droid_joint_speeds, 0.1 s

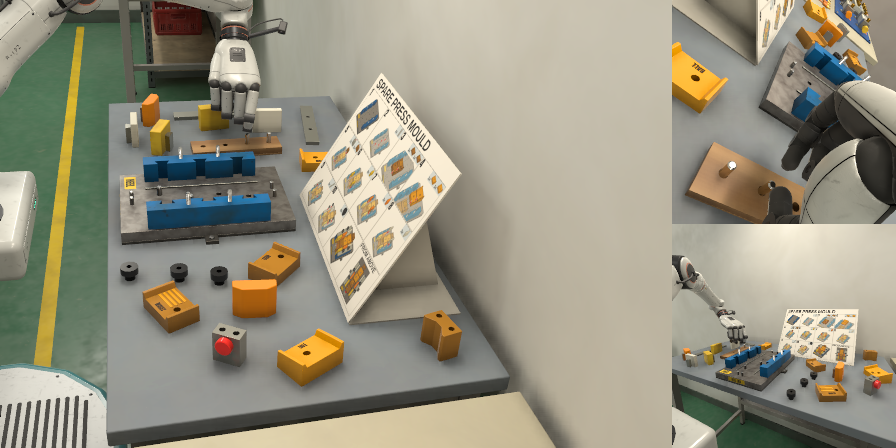R joints -35 49 60 -73 123 89, 632 253 54, -2 -7 -100, -8 -99 7, 9, tips 24 45 154, 25 89 157, 9 62 105, -14 57 94, -30 56 85. Torso joints 468. Base. Camera 409 -1280 750, 24 82 -52, 97 -25 6

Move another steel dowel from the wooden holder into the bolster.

[0.00, 0.01, 0.02, 0.02, -0.04, 0.04, 0.94, 0.000, 0.000, 0.000, 0.000, 0.000, 0.000, 0.000, 0.000, 0.000, 0.000, 0.000, 0.000, 0.000, 0.000, 0.000, -0.001, 0.000, 0.000, 0.00]
